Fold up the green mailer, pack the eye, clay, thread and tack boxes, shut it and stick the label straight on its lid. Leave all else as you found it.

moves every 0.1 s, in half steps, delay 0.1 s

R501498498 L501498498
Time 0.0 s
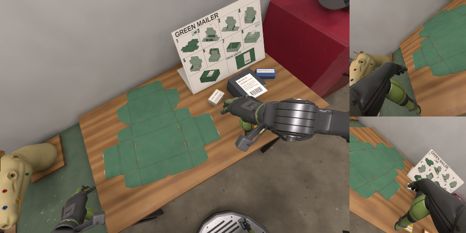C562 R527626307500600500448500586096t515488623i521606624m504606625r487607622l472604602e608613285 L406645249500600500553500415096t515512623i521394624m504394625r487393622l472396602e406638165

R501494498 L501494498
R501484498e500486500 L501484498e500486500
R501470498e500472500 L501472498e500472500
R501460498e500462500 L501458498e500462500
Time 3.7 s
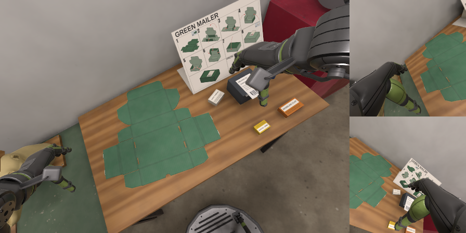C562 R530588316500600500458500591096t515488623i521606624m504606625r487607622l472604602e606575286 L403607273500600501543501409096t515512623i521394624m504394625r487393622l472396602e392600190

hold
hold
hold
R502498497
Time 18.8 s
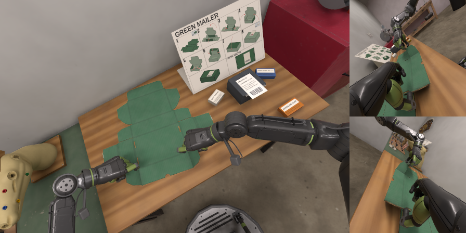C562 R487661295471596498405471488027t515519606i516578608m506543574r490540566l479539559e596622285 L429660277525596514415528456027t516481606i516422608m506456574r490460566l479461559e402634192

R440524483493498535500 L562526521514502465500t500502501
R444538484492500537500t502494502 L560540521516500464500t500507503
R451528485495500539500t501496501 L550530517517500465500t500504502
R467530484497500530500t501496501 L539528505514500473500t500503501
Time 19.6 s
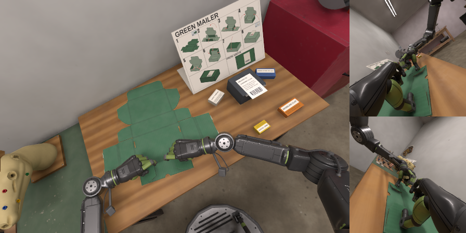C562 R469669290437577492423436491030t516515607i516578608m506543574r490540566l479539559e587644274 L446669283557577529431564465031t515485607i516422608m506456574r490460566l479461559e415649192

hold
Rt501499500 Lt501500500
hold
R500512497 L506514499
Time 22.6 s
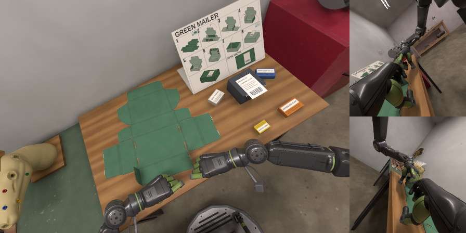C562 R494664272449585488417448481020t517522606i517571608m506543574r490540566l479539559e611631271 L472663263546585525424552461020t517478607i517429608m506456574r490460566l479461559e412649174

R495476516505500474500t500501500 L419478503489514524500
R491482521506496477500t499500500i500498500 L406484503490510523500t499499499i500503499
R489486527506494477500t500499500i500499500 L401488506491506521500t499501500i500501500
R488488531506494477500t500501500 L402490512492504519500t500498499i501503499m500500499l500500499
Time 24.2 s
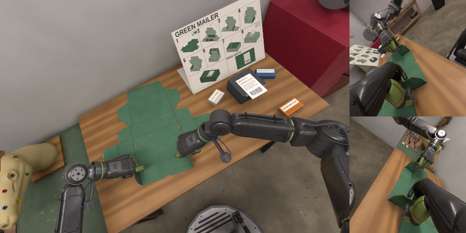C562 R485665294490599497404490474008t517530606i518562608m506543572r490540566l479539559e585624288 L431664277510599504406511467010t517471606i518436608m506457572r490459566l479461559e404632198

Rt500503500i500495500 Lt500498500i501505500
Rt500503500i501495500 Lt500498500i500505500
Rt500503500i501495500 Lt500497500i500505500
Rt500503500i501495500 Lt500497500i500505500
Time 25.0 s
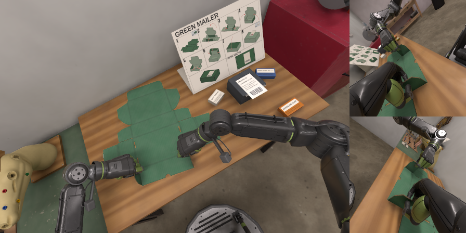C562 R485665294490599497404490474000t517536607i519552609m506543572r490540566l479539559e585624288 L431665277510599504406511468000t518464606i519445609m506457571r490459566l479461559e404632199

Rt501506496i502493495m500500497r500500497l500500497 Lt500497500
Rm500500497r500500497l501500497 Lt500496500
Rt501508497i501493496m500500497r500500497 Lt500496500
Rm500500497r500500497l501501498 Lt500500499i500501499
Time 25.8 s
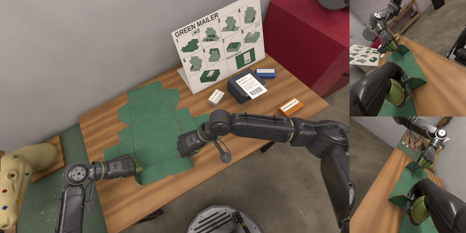C562 R485666294490599497404490474000t517537606i519551608m506544566r490540560l479540554e585624288 L431665277510599504406510468000t517460605i519445607m506457570r490459564l479461558e404632198

R507500495m500501498r500501498l500501498 L506506492m500500497r500500497
R513500490500498500500 L515504484500498500500m500500497l500500498
R522500482500496500500 L525504474500496500500m500500497r500500497l500500498
R530500478500496500500r499501499l500501499 L533504467498496499500
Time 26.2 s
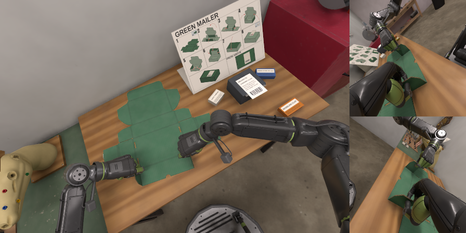C562 R486666293490599497404490474000t517537606i519551608m506545563r490541557l478541552e586624288 L432665277510599504406510467000t517460605i519445607m506456566r490460561l479460555e403633197

R534500473500494500500 L538502461498496499500m500499498r500499497l500499498
R535500474500494500500 L539502460500494500500
R537500473500494500500r500502499 L541502461500494500500e492504461
R537500473500494500500 L541502461498494499500m500499499r499499499l500499499
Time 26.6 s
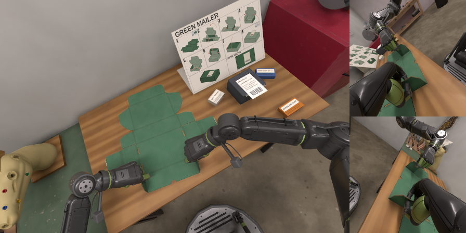C562 R493666288490599497405490470000t517537606i519551608m506545563r490542556l478542551e593623286 L439665270509599504407510463000t517459605i519445607m506456564r491459558l479459552e402635190

R535500474500494500500 L541500461498494499500
R535500474500496500500e534488489 L542500459
R537500473498496499500 L540500458501496498500r500499499l500500499
R537500473498494499500 L539500460500494500500
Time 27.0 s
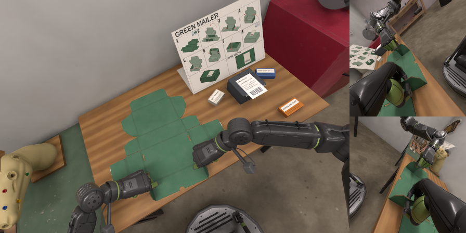C562 R500666283490599497406489466000t517537606i519551608m506545563r490543556l478542551e600621283 L447665262509599504409510460000t517459606i519445607m506455563r490458557l478458552e401636183

R534500473500494500500 L540500462500494500500
R531500476500494500500 L538500464498494499500
R528500481 L532500469
R521500483500498500500t501507497i501493496 L524500476501498498500t502494497i501506497
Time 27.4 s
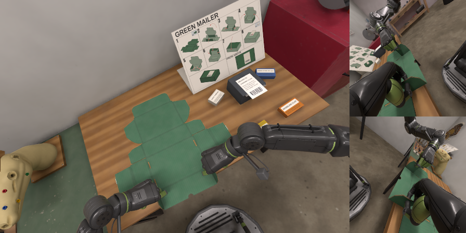C562 R507665277490599496408489462000t517537606i519551608m506545563r490543556l478542551e607619280 L455665254509599505411510456000t517459606i519445607m506455563r490457556l478458551e401636177

R513500490500498500500t501503498i501497498 L515500484t501497499i501503499
Rt500499500i500501500 L506502492t500501500i500499500
Rt500497500i500503500 Lt500503500i500497500
Rt500495500i499505500 Lt500505501i499495500
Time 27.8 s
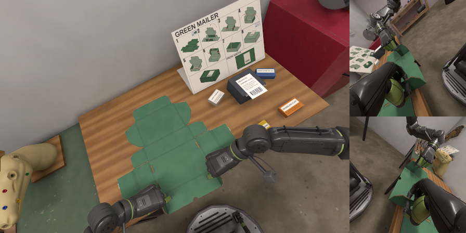C562 R510666275490599496409489461000t517536606i520551608m506545563r490543556l478542551e610619279 L459665251509599505411511455000t517460606i519445607m506455563r490457556l478458551e401636175

Rt500488500i498516500m500499504r500499502l500499501 Lt500514500i498487500m500502503r500502502l500501501
Rt498479505i497524500m500500506r500498506l501498505 Lt498521501i497480500m500501504r500502506l501502505
Rt498486502m500500506r500499504l500499504 Lt497517501m500501510r500500505l500501504
Rt498493500m500500506r500497504l500499503 Lt499510501m500501508r500500503l500501503
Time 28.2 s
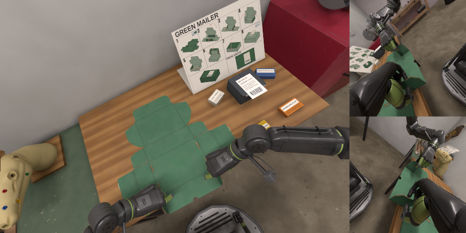C562 R510666275490599496409489461017t517523608i517568608m506544566r490542558l478540553e610619279 L458665251510599505411511455015t517474606i517431608m506456564r490459558l478460553e401636175

Rt499499498m500499505r500498504l500500502 Lm500502509r500500502l500500502
Rm500499505 Lm499500509r500500502
Rt501499499m500500504l501500502 Lm499499508r500500502l501500502
Rm500500504r500500502 Lm500498507r500500502
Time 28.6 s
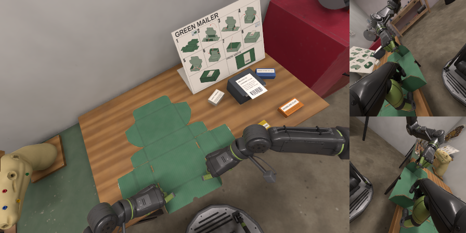C562 R510665275490599496409489461029t515516607i516578608m506543572r490539564l478540557e610618279 L459664251510599506411511455029t516483607i516422607m506458573r490459562l478460556e401636175

Rm500501504l500500502 Lr500500502l500500502
Rr500501501l500500502 Lr500500502l500500502
Rm499501504r500501501 Lm500499503
Lr500501501
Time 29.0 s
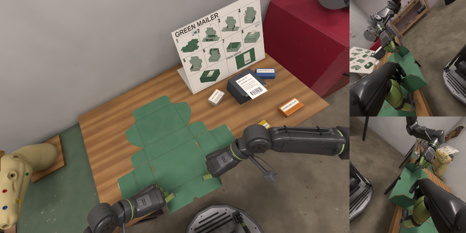C562 R510665275490599496409489461030t516516607i516578608m507543573r490540565l478540559e610618279 L459664251510599506411512455030t516484607i516422607m506455578r490459565l478460559e401636175

hold
Lm500501501
Lm499501499
R501502498m500500503 L498498499m499501498
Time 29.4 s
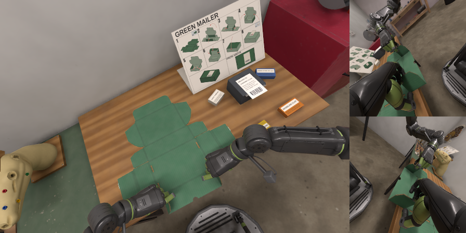C562 R510665275490599496409489461030t516516607i516578608m506544574r490540566l478540559e610618279 L459665251510599506411511455030t516484607i516422607m506455580r490460566l478460559e401636175

R501490498 L498488499m500501497
R500478503m501500503 L496474502499498502500m500501497
R498466516500502500500m501500500 L489464511500496500500m501501496
R494464533500504500500m500500498 L479464524500496500500
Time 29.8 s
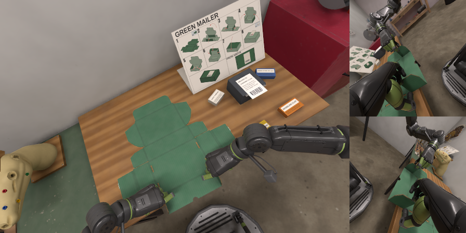C562 R510663275490599496408489461030t516516607i516578608m506544577r490540566l478540559e610618279 L458663252509599505412511455030t516484607i516422607m506456577r490460566l478460559e400636175

R488476557499508502500 L461476546501492498500
R484490579499510502500m500500498 L446490562502488497500
R480502594500512503500 L436502572502488497500
R480508601499512504500e468502518 L430508577501488498500
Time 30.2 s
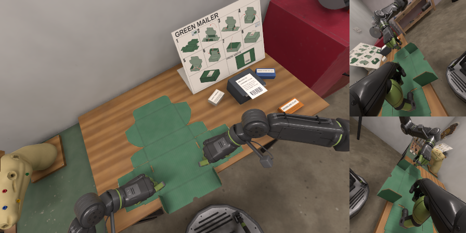C562 R508658287489599495407488466030t516516607i516578608m506544575r490540566l478540559e606617282 L450658261510599506415512449029t516484607i516422607m506456574r490460566l478460559e400634181

R482518598500510503500e462504519 L432516577501490498500
R483524596502508501500e454516517 L436524572501492498500
R485534590e446520517 L437534568
R487538584e441518517 L442540564
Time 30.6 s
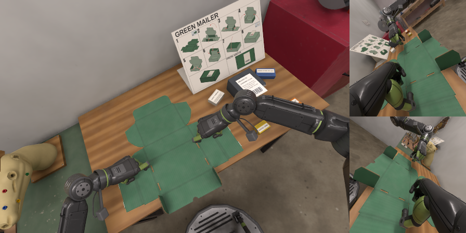C562 R504662309487599496405486473030t516516607i516578608m506544574r490540566l478540559e598619286 L435661278512599507419514443029t516484607i516422607m506456574r490460566l478460559e402634191

R488540574502500501500e440518514 L451542556
R487540559e446514511 L463540544
R490538535 L479538530
R492534517 L492534517
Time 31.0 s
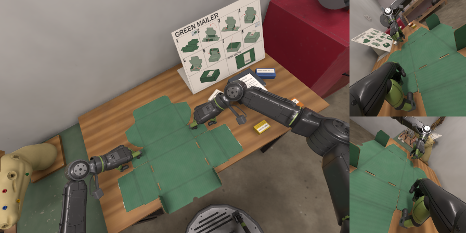C562 R501671326486599495405486473030t516516607i516578608m506544574r490540566l478540559e585622289 L424671290512599507419514443029t516484607i516422607m506456574r490460566l478460559e407634202

R495528503 L501528506
R497518498 L504518501
R500508497 L503508500
hold
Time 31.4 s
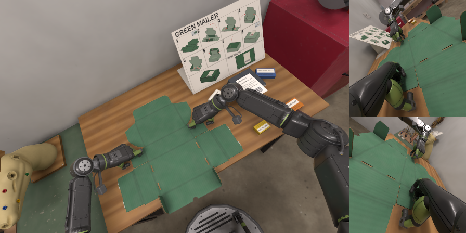C562 R499677328486599496405486473030t516516607i516578608m506544574r490540566l478540559e581625289 L423676293512599508419514443029t516484607i516422607m506456574r490460566l478460559e409635205

L503508500
Lt501501500
R500504497
R492506494 L512508501t500501500
R487506490 L519508505
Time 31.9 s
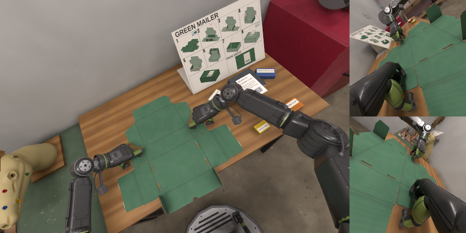C562 R499677328487599496405486474030t516516607i516578608m506544574r490540566l478540559e581625289 L423677293511599508419513443030t516484607i516422607m506456574r490460566l478460559e409635205

R484506488 L522508507
R486506489 L519508505
R489504491 L514506501
R491502493t500502500 L513504500
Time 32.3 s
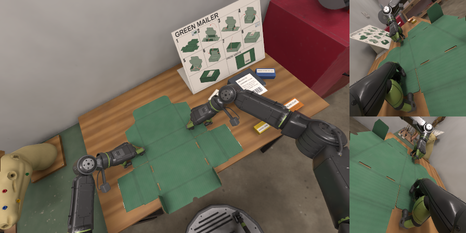C562 R497677327487599497404487474031t516515607i516578608m506544574r490540566l478540559e580625289 L426676294510599508419513443032t516486607i516422607m506456574r490460566l478460559e410635207

R492496491 L512498501t501498499
R492490491499500502500t500503499 L512492501501500498500t501497499
R487480490501500496500 L514482501498500503500t501496499
R489472491502500494500t501504498 L513474500496500505500
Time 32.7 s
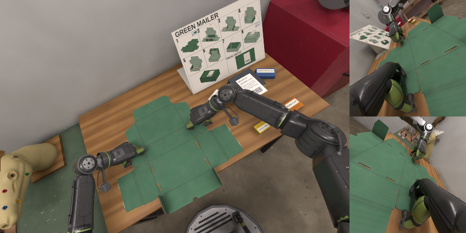C562 R497677327488599496404487474032t515514608i516578608m506544574r490540566l478540559e580625289 L426676295510599507419513443033t516487608i516422607m506456574r490460566l478460559e410635206

R501476496500500500500t501505498 L501476496501500498500t501495498
R514492501497500508500t501506497 L489490491505500494500t501495497
R518510504 L487510490505500494500t501496497
R513522503t500500499 L491522493t500500499
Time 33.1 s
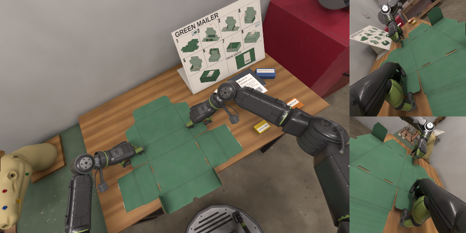C562 R498673327488599496404487474028t516518607i516578608m506544574r490540566l478540559e581623289 L425673294510599507419513443028t516483607i516422607m506456574r490460566l478460559e409634206

R503522500t500497501 L498520496t499502501
R497514498 L504512501t499503501
R489506491 L512506504
R484502488 L519504505
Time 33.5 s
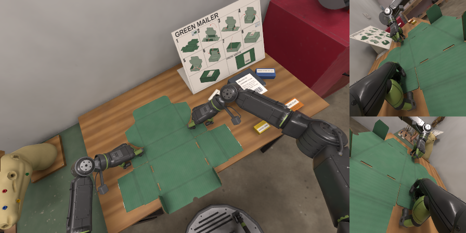C562 R499678328487599496404486474029t516517607i516578608m506544574r490540566l478540560e581625289 L424677294512599509419514443029t516483607i516422607m506456574r490460566l478460559e409635205

R486496492499500502500t500499500 L516498505t500501500
R488488493e499492504 L513492505498500499500
R489476491 L515478504
R486464489t500503499 L518466504t501497499
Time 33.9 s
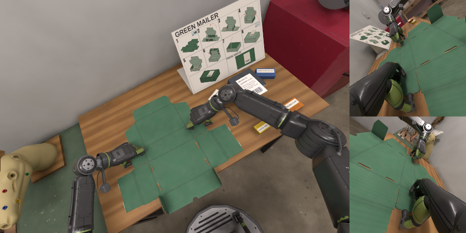C562 R497677327487599496404487474032t516513608i516578608m506544574r490540566l478540560e580625289 L426676294511599508419513442032t516487608i516422607m506456574r490460566l478460559e410635206

R481460485499500504500 L522458504504500495500
R478462486498500509500t500505498 L525462507506500492500t501495498
R480476487t500506497 L522478507t501494497
Rt501507497 Lt502493497
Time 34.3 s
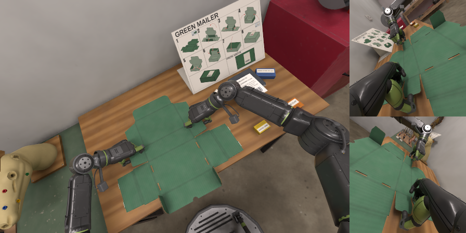C562 R495670326485599496405484474034t515512608i516578608m506544574r490540566l478540560e582622290 L428669295513599510420516443034t515488608i516422607m506456574r490460566l478460559e409634206

Rt501507497 L515502504
Lt501494498
Rt500506498
Rt500505498 Lt501495498
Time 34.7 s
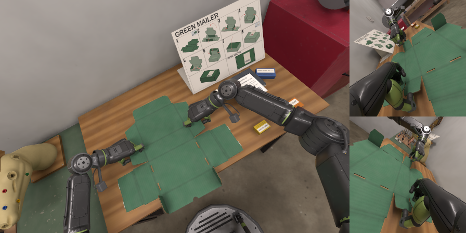C562 R495668326484599496405484475030t516516607i516578608m506544574r490540566l478540560e581622290 L428667295513599510420516443031t516485607i516422607m506456574r490460566l478460559e409634207

Lt501495498
Lt501495498
hold
hold
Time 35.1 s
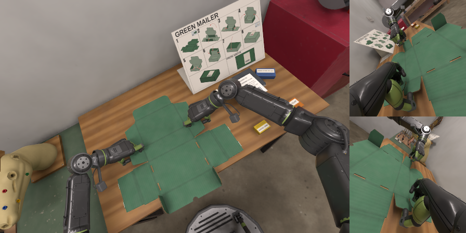C562 R495668326484599496405484475029t516517607i516578608m506544574r490540566l478540560e581622290 L428667295513599510420516443030t516484607i516422607m506456574r490460566l478460559e409634207

R478500486497498508500 L525498507503502492500
R471488482496498515500 L533488510508502486500
R457484477493498522500t499503499 L546484516513500480500
R448488472491498528500 L554490519515500474500e517522498
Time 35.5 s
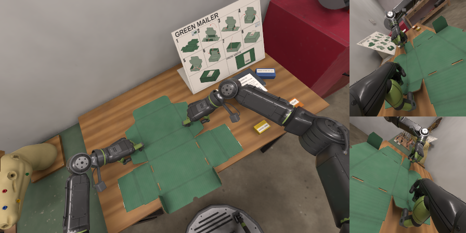C562 R493665325480598495406479475028t516517606i516578608m506544574r490540566l478540560e581622290 L430664296516598513420521443028t516483606i516422607m506456574r490460566l478460559e409634207

R441504472490498533500 L560504524518502471500t501500500
R441520472488498534500t500498501 L557520527519502469500t502503502
R446536475488500534500t499494502 L556536526517500468500t502507503
R452526477489500537500t500496502 L550528524520498468500t500506502
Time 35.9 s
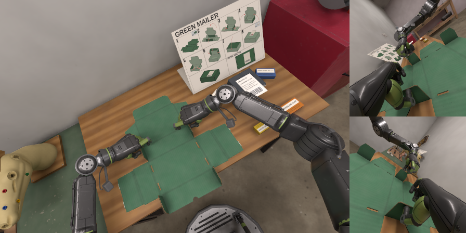C562 R482663320460591489413458475025t516520605i516578608m506544574r490540566l478540560e578629287 L441662301534591525426542448025t516479605i516422607m506456574r490460566l478460559e414639207

R466528476491500531500t500497501 L540528511520500475500
R478528480494500523500t500497501 L528528504515500481500t500503501
R489522489496500515500 L514522501509500489500t500502500
R497512498 L503510500504500495500
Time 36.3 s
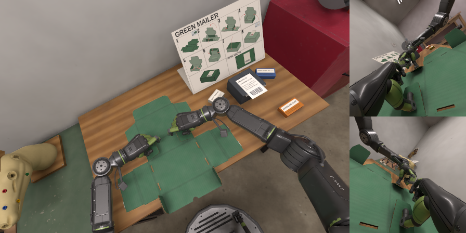C562 R473669316440578483424438479030t515516607i516578608m506544574r490540566l478540560e572640281 L450668306551578536436562454030t516484607i516422607m506456574r490460566l478460559e422647207

R510494503t501499500 L494494495501500498500
R521478509e519488508 L480478490
R541460519501500498500t501499500e533478513 L460462479499500502500
R557454524502500494500e542470515 L445456470496500505500
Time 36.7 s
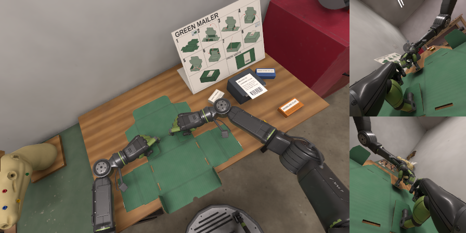C562 R474668316439577483426436480031t516515607i516578608m506544574r490540566l478540560e573640281 L449667305552577537437564455031t516485607i516422607m506456574r490460566l478460559e422648207

R573464527504500488500t500501500e547466514 L431464461491500511500t500499500
R583480527506500479500e550462514 L425478454488500519500
R588496518507500472500e555462508 L430496443484500523500
R589506503509500469500e560464501 L442508432480500525500
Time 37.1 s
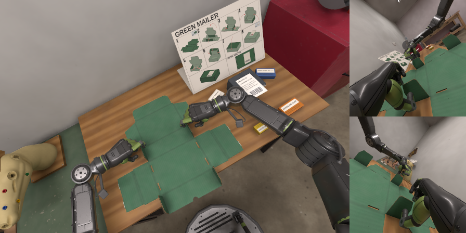C562 R490661322446583485420444478030t516515607i516578608m506544574r490540566l478540560e584633284 L434660297545583533433556452030t516484607i516422607m506456574r490460566l478460559e413642201

R591516487509500469500 L453516420480500525500
R591522475507500472500 L464522413483502525500
R590526469507500472500 L466526410484502523500
R587526469507500472500 L468526411483500522500
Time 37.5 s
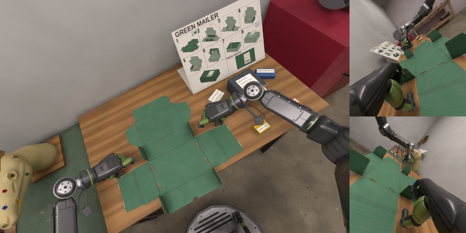C562 R510665321466593491410465475030t516516607i516578608m506544574r490540566l478540560e599626282 L423664280529594521424535446030t516484607i516422607m506456574r490460566l478460559e404638188

R577528474506500477500 L472528422485500519500
R561532477505498481500 L478530437488500516500
R538532484503498487500 L488532460491500511500
R519532489502500491500 L498532480495500506500
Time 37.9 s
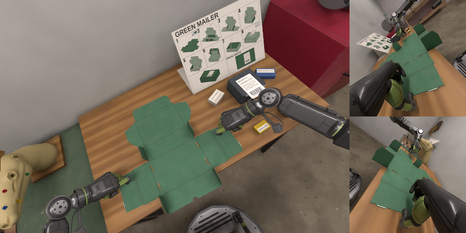C562 R527672315483598495405482474030t516516607i516578608m506544574r490540566l478540560e611621277 L416671263514598510420518443030t516484607i516422607m506456574r490460566l478460559e400635175

R505526494 L505526494e501502496
R498520496 L504520498
R498510496 L503510500
R498506496
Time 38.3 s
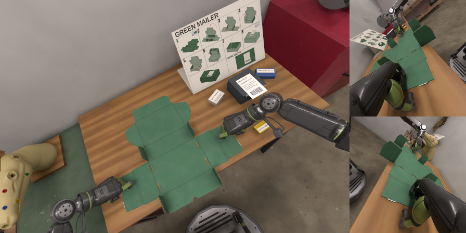C562 R529677314487599496404486474030t516516607i516578608m506544574r490540566l478540560e612622276 L416676261512599508420514442030t516484607i516422607m506456574r490460566l478460559e400635172

hold
Rt501500500
R497506498
R489506494 L510508503
R481506488e495500503 L519508508
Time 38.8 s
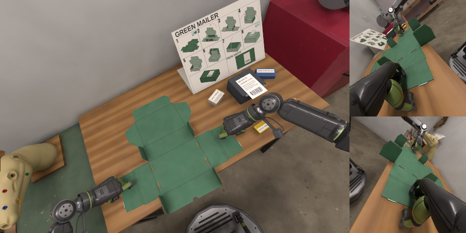C562 R529677314487599497404487474030t516516607i516578608m506544574r490540566l478540560e611622276 L416676261511599508420514442030t516484607i516422607m506456574r490460566l478460559e400635173

R480506487 L521508509
R483506489 L519508508
L513506503
R492504494 L512504501
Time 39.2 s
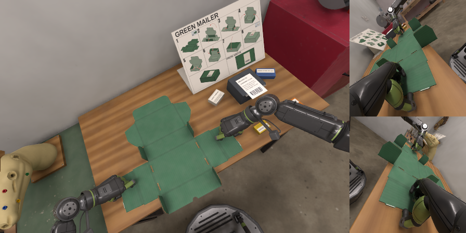C562 R526677313488599497404487474031t516515607i516578608m506544574r490540566l478540560e610622276 L418676262510599508420513442031t516485607i516422607m506456574r490460566l478460559e401636174

R492498494 L509500502t500499499
R492490494t501502499 L509492502t501498499
R491480493500498497500 L512482504498500503500
R491472493502500494500t501503498 L512474501495500506500
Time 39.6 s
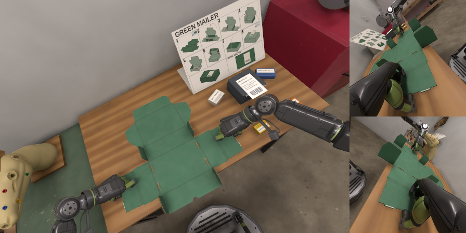C562 R526677312488599496404487474032t516514608i516578608m506544574r490540566l478540560e610622277 L419676262511599508419513442032t515486608i516422607m506456574r490460566l478460559e400636174

R501478496500500500500t501504498 L501478496500500500500t500496498
R513490503498500509500 L487490490505500494500
R518508506t501503498 L485508490505500494500t500497498
R513520505t499500500 L488522493t501500500
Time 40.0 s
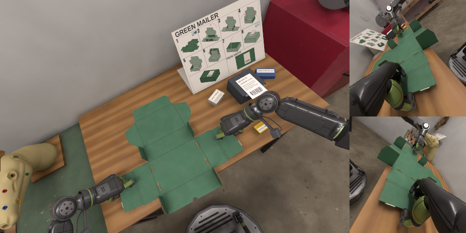C562 R527673313488599496404487473029t517517606i516578608m506544574r490540566l478540560e611621277 L418673262510599507419512442029t516483607i516422607m506456574r490460566l478460559e399634174

R503522500t499498501 L497522498t500501500
R497516498 L503516500t500502501
R488508493 L512508504
R483504489 L519504508
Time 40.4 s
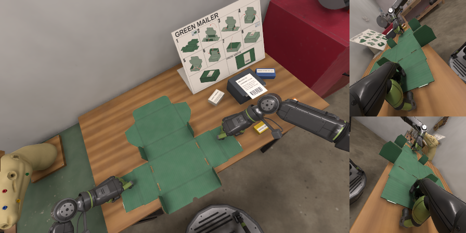C562 R528677313487599496405486474029t516517607i516578608m506544574r490540566l478540560e611622276 L417677261511599508419514442029t516483607i516422607m506456574r490460566l478460559e400635173

R485498490 L518500506
R489490494 L510492503
R489478494 L512480504
R489466491 L515466504
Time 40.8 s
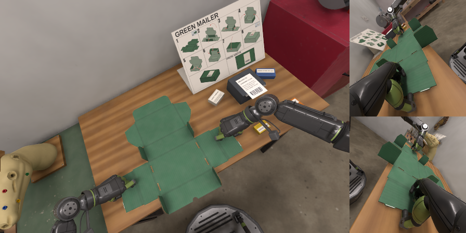C562 R526677312488599497404487474032t515514608i516578608m506544574r490540566l478540560e610622276 L419676262510599508419513442032t516486608i516422607m506456574r490460566l478460559e401636174

R484460488498500506500t501503498 L519460505504500495500t500497498
R480462487497500508500t501504498 L522462507503500492500t501496498
R484476488498500506500 L519476505503500492500t501495498
Rt501504498 Lt501495498
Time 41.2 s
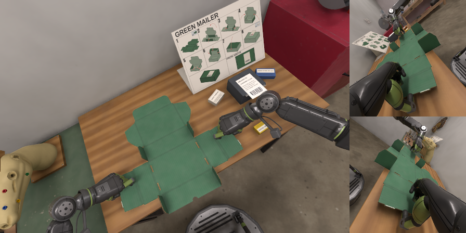C562 R524670312485599496405484474032t515514608i516578608m506544574r490540566l478540560e611621277 L421669263512599509420516442032t515487608i516422607m506456574r490460566l478460559e400634174

Rt502504498
R491500493t502504498 Lt502496498
Rt502504498 L512502501
hold
